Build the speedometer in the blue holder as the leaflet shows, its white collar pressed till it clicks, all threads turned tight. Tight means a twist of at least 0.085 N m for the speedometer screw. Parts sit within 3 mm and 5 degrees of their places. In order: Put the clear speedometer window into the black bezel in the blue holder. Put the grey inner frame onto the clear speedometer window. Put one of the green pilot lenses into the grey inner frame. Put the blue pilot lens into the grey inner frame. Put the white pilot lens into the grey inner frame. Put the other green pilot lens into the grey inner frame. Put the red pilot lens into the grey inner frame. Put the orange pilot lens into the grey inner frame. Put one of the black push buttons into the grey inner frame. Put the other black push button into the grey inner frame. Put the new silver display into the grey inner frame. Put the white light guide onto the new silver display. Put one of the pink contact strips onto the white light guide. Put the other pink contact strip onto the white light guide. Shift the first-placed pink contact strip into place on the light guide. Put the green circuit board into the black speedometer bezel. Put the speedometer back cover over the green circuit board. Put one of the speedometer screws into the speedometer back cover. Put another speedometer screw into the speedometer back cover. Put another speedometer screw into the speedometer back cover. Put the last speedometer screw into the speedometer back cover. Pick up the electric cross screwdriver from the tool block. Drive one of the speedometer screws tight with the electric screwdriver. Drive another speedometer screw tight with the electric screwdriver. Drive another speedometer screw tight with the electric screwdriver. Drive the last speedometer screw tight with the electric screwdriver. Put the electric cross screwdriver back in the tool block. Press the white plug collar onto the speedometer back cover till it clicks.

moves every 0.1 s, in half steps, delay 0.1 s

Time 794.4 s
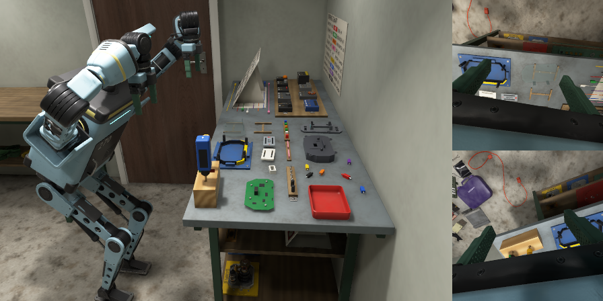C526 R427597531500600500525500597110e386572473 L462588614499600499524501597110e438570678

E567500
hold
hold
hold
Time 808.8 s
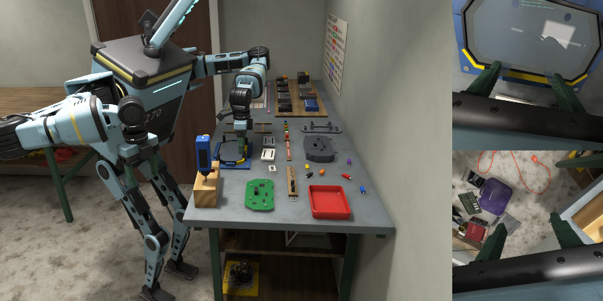C526 R434630465500600500565500576070e358585450 L510655562499600500512500599081e534580633

L500510500
L500508498
hold
hold
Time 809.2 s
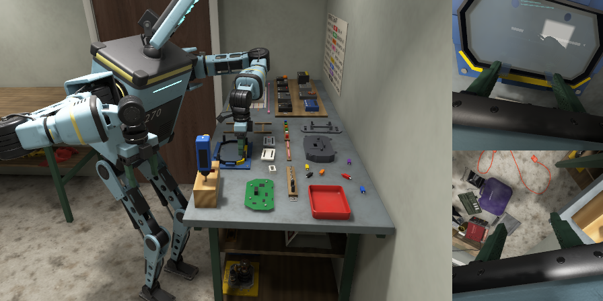C526 R434630465500600500565500576070e358585450 L510657562498600499512501599081e534581633

L500500500500500500500
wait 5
L500500500500500500510
L500500500500500500508
hold
hold
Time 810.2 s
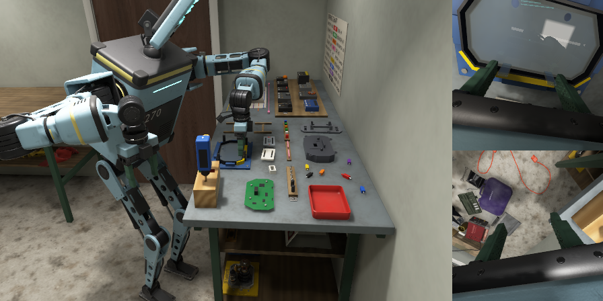C526 R434630465500600500565500576070e358585450 L510657562499600500512501599089e534581633

L500486500
L500464500
L508448506500496500500
L524448518500486500500
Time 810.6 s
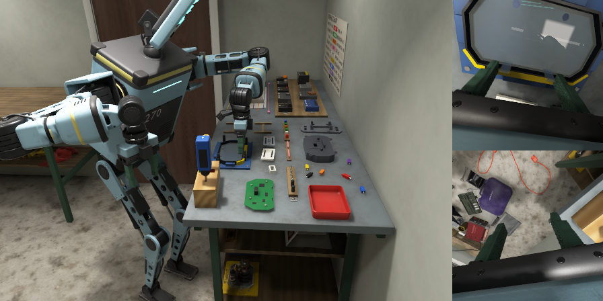C526 R434630464500600500565500576070e358585450 L510653562499600499512501599089e533579633

L550456532500474500521
L572474546500464500500
L586488555500460500500e494496572
L592496559502458500500e492500566
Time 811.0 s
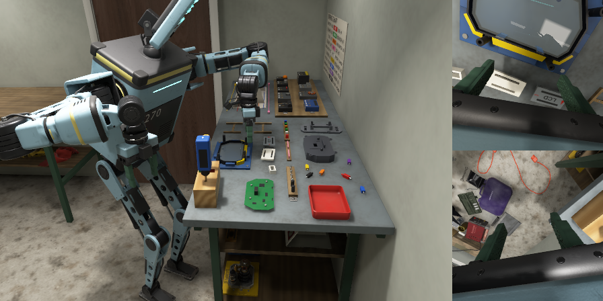C526 R434630464500600500565500576070e358585450 L519644568499600499495501600109e533576644

L592498559502458500500e490500558
L590498557500460500500
L590500557500460500500
L590502559502460500500
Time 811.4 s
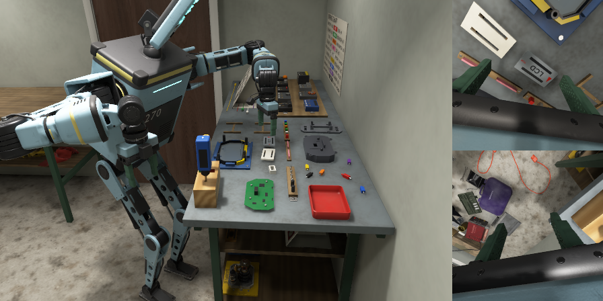C526 R434630464500600500565500576070e358584450 L539643581499600499464501593110e531576657

L590500559500460498500
L590500559500460498500
L592500559500458498500
L592500557502458500500e498496504
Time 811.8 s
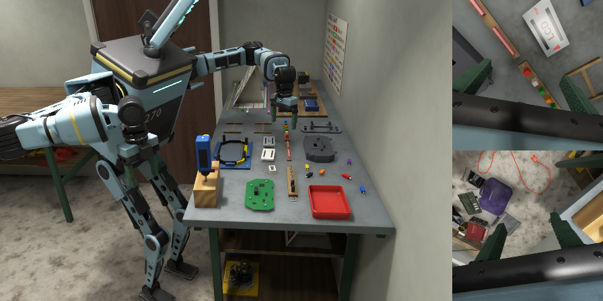C526 R434630465500600500565500576070e358585450 L559643593499600499438500578110e529578664

L590500557502460500500
L590498555500460498500
L590500557500460498500
L590502557500460498500
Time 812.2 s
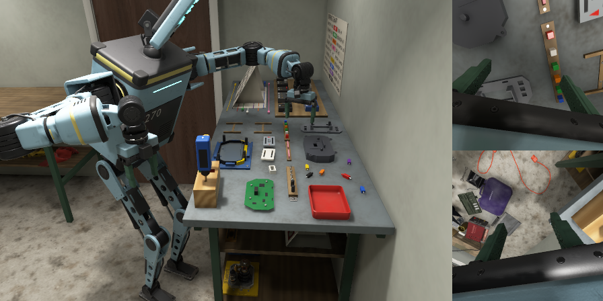C526 R434630464500600500565500576070e358585450 L579643606499600499417500556110e529579664

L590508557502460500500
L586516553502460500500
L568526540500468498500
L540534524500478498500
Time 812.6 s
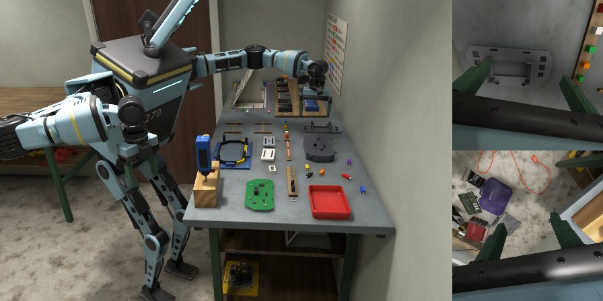C526 R434630465500600500565500576070e358585450 L598645618499600500404499528110e532582656

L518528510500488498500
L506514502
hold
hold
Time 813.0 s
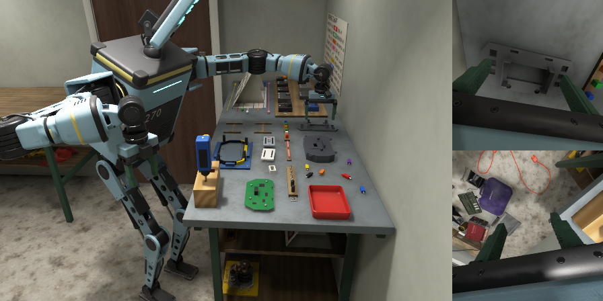C526 R434630465500600500565500576070e358585450 L603650622500600499401500517110e533586651

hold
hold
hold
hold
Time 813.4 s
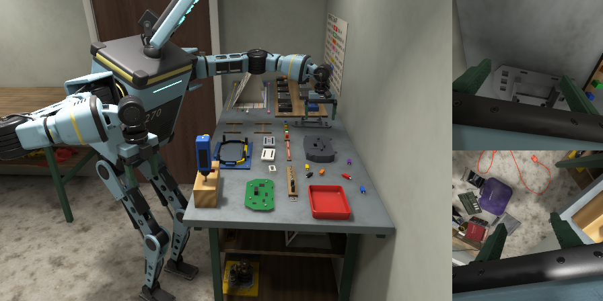C526 R434630465500600500565500576070e358585450 L603650622500600500402500517110e533586651

L496492512
L492484528
L484486552
L478494568
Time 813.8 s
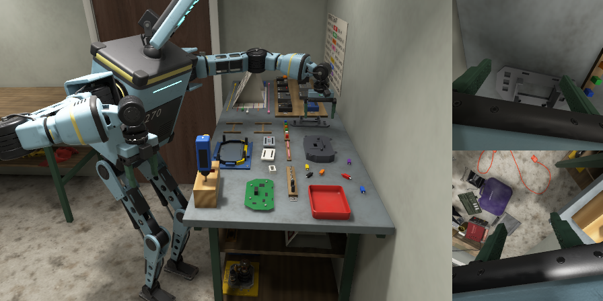C526 R434630464500600500565500576070e358585450 L603648624500600500402500517110e532584655

L476500576
L478508568498502502500
L486514548
L492516528
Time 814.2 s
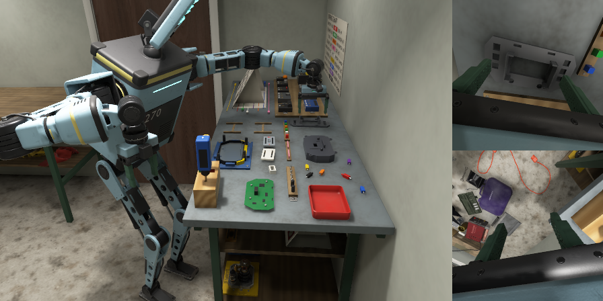C526 R434630465500600500565500576070e358585450 L597649641500600499402500518110e527584671

L496510510
hold
hold
L500524500
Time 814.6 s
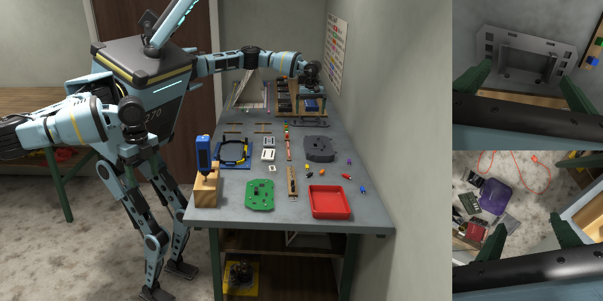C526 R434630464500600500565500576070e358585450 L597650643500600499402500518110e526585672

L500544500e502510494
L500550500
L500540500
L500526500
